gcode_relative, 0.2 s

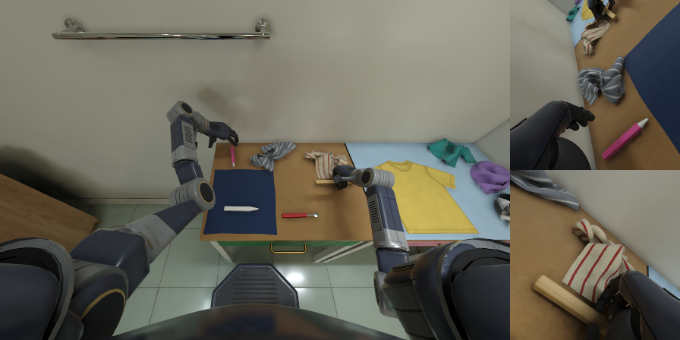R 503 -362 790, 0 0 -100, 100 2 0, 5, tips 18 32 107, 18 60 109, 7 44 64, -10 41 57, -22 41 52. L 648 145 883, 25 4 -97, -14 99 0, 96, tips 15 12 123, 21 -106 124, 4 -106 125, -13 -107 122, -28 -104 102. Base. Head 0 54. Camera 107 -1 1447, 58 0 -82, 0 -100 0

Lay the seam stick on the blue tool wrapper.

T1 G91 G1 X0.0 Y0.3 Z7.1 A0.0 B0.0 C0.0 S0.0
T1 M100 (middle) 0.0 1.0 -0.6
T1 M100 (ring) -0.9 1.0 -1.2
